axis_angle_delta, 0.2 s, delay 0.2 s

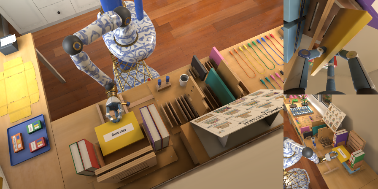R 566 -252 159, 98 -16 15, -15 3 99, 9, tips 0 -21 146, 7 5 142, -7 5 142. Base. Camera 929 -170 1129, -42 9 -90, 39 92 -9

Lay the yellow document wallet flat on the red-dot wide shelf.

position: 2.2 0.0 -1.8; rotation: -0.24 -0.97 -0.03 0.2; gripper: 0.0; thumb: 0.0 2.6 -1.5; index: -0.1 -1.4 -0.5; middle: 0.2 -1.5 -0.6
base: 0.0 0.0 0.0
